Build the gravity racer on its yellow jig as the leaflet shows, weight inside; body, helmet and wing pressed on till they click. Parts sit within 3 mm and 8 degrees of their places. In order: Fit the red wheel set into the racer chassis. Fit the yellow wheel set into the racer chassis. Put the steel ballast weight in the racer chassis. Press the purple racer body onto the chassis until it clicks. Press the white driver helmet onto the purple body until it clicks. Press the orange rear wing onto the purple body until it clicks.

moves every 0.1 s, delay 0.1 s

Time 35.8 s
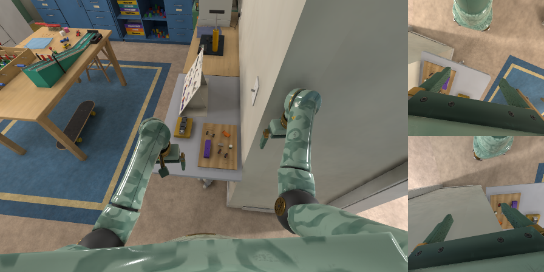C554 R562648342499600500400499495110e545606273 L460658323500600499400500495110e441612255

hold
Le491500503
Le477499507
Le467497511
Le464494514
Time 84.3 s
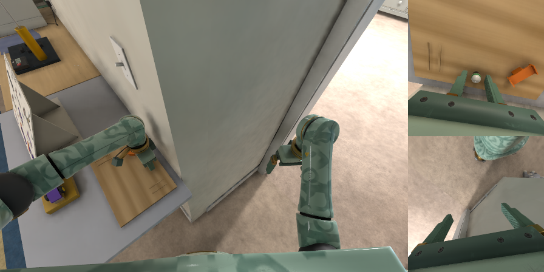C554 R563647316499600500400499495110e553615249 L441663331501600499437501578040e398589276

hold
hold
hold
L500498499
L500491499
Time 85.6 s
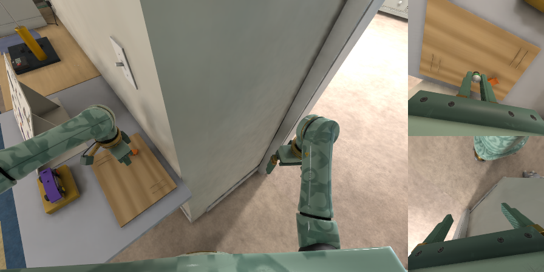C554 R563647316499600500400499495110e553615249 L422647325500600500423500564019e382580269

L442492482499484500500
L441493483500483500500
L441493482500483500500
L442493482500484500500
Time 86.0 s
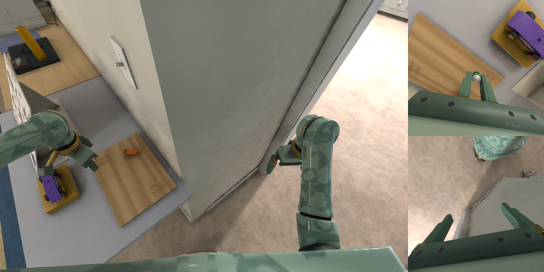C554 R563647316499600500400499495110e553615249 L396644318501600500410500543019e369571256

L443493483500485500500
L449494484499486500500
L456494487500487501500
L465497489500490501500
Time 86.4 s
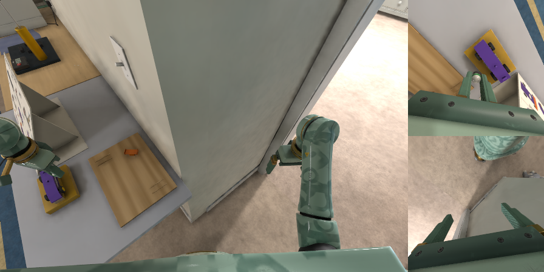C554 R564647316499600500400499495110e553615249 L373641311501600500402501521019e361562245

L473501492500493500500
L483506495500495500500
L492510498
L498509499
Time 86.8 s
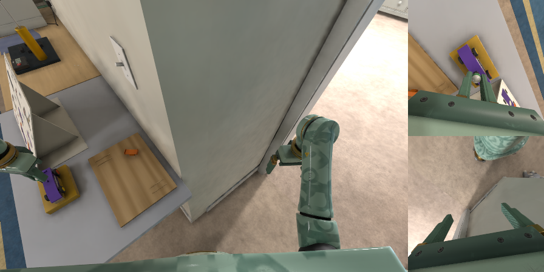C554 R564647316499600500400499495110e553615249 L363643308500600500401501512019e359559242

L501505499
L501502500
hold
hold
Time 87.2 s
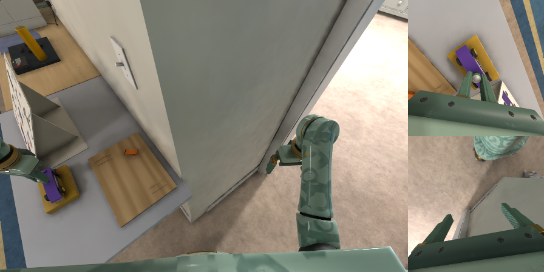C554 R563647316499600500400499495110e553615249 L362645308500600500401500512019e360560242

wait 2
L500501500
L500503502500499500500
L500504503
L500505503
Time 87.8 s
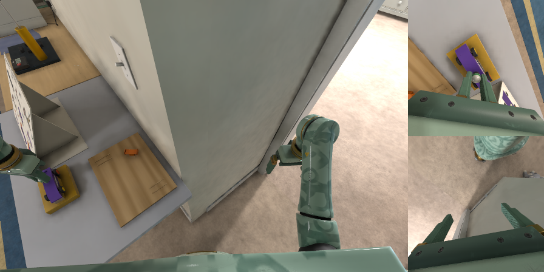C554 R563647316499600500400499495110e553615249 L362646309500600500401500511019e360561243

L501505501
L500505499
L500506499
L500504500
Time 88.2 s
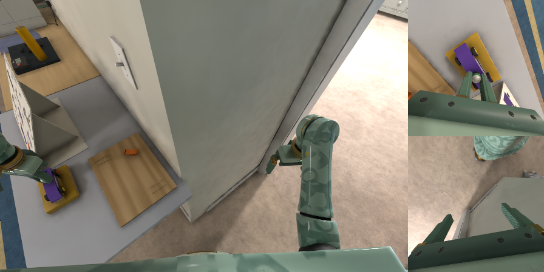C554 R563647316499600500400499495110e553615249 L362648309500600500401500511019e361563244

L500503499
hold
L500501499
L500500499
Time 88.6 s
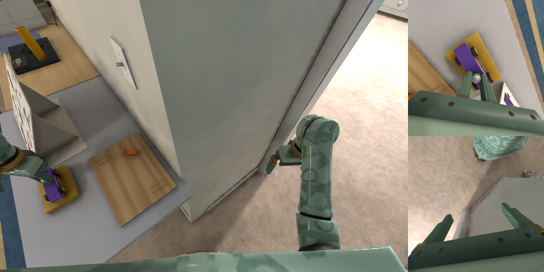C554 R563647316499600500400499495110e553615249 L362649309500600500401500511019e361563244

hold
hold
L500499500500500500513
hold
hold
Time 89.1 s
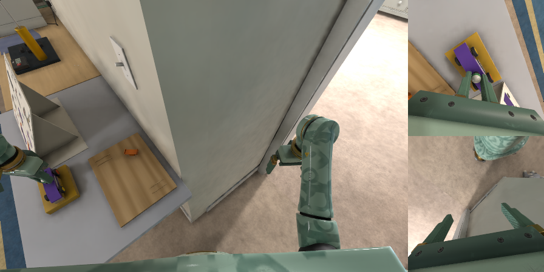C554 R563647316499600500400499495110e553615249 L362649309500600500401500511032e361563244

hold
L500495499
L500488499
L504481502500500500539
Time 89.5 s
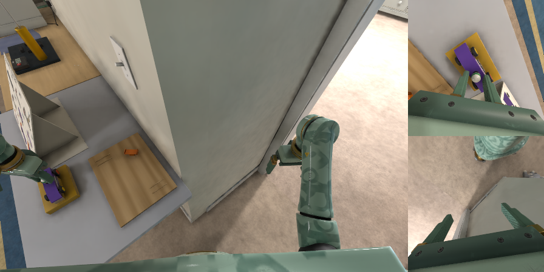C554 R564647316499600500400499495110e553615249 L362647309500600500401500511032e361562243

L511477506499499500500
L522482513499498500500
L536494522500498500500
L547502528500498500500
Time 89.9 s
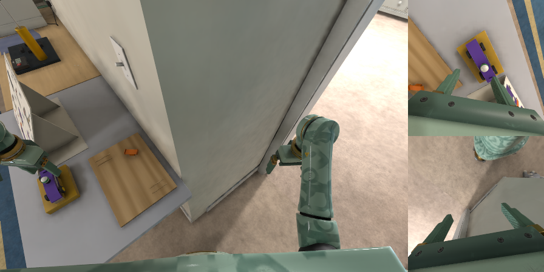C554 R564647317499600500400499495110e553615249 L369639313500600500400500509071e360560245

L551505530500498500500
L552505531500497500500
L553504531500497500500
L553504531500498500500
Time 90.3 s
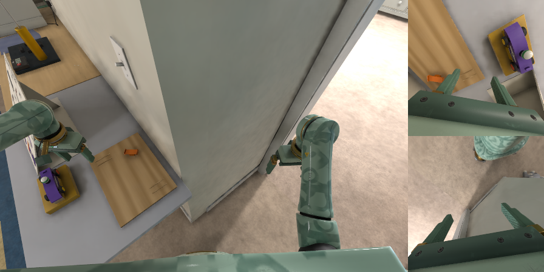C554 R564647316499600500400499495110e553615249 L392642327500600499400500505071e369570258

L552505531500498500500
L548506529501498500500
L543508525501498500500
L532513518501498500500
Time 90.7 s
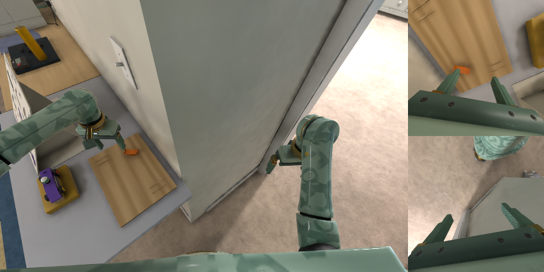C554 R563647316499600500400499495110e553615249 L414644339500600499400500502071e383576273

L520519511
L509521505
L503518501
L500512500
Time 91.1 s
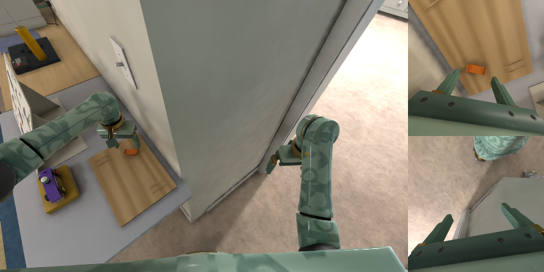C554 R563647316499600500400499495110e553615249 L422652344501600499400501500071e393581280

L499507500
L500504499
hold
hold
